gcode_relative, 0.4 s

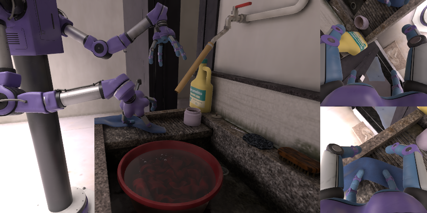R 561 -185 189, 31 65 -69, 44 -74 -51, 99, tips 0 -60 179, 59 0 179, 0 59 178, -58 -2 178. L 724 14 453, 16 -28 -95, -94 -32 -7, 195, tips 0 110 179, 110 0 179, 0 -110 179, -110 0 179. Camera 533 -1066 519, 13 94 -31, 99 -13 0

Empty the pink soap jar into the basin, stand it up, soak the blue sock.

T1 G91 G1 X0.1 Y0.1 Z3.4 A0.0 B0.0 C0.0 S100.2
T1 M100 (ring) -1.2 1.7 0.7
T2 G91 G1 X0.0 Y0.1 Z0.0
